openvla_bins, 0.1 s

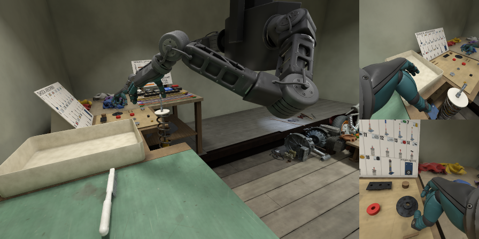R -431 -92 1225, 2 100 0, -99 2 16, 26, tips 16 19 107, 16 75 108, 6 43 75, -10 41 66. L -113 -88 637, 3 64 77, 100 -7 1, 91, tips 15 6 124, 21 -99 125, 4 -100 125, -13 -99 121. Base. Camera 1182, -7 -94 -35

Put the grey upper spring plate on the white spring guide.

128 128 128 128 128 128 67 128 128 128 128 128 128 128 128 128 128 128 128 128 128 128 128 128 128 241 128 128 128 128 128 128 128 128 128 128 128 128 128 128 128
